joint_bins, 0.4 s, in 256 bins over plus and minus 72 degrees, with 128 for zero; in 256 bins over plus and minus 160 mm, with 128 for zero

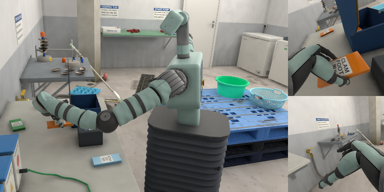R joints -39 115 -40 137 72 101 5, 266 -407 102, 73 52 -45, 66 -70 26, 61, tips 13 -11 103, 13 89 104, 5 37 63. L joints 51 48 -19 64 120 -96 2, 578 282 80, -27 -30 -91, -74 67 0, 38, tips 13 -3 105, 13 -69 105, 5 -37 53. Torso joints 232. Base. Camera -61 1278 668, 21 -91 -36, -97 -24 6

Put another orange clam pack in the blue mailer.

128 128 128 128 128 128 128 193 128 128 128 128 128 128 128 128 128 98 156 141 184 120 152 168 70 128 128 128 128 128 128 128 128 128 128 128 128 128
